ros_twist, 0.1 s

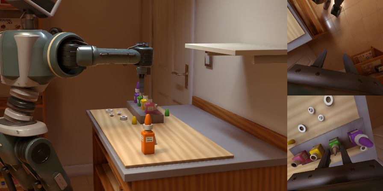R 547 -178 996, 0 1 -100, 73 68 1, 31. L 373 272 1066, 1 0 -100, -29 96 0, 52. Base. Camera -931 -1433 1320, 75 63 -18, 64 -77 0

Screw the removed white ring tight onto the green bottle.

right_twist: {linear: {x: 0.000, y: 0.000, z: 0.060}, angular: {x: 0.00, y: 0.00, z: 0.00}}
right_gripper: {position: 0.031}
left_twist: {linear: {x: 0.000, y: 0.000, z: 0.000}, angular: {x: 0.00, y: 0.00, z: 0.00}}
left_gripper: {position: 0.052}
cmd_vel: {linear: {x: 0.000, y: 0.000}, angular: {z: 0.00}}
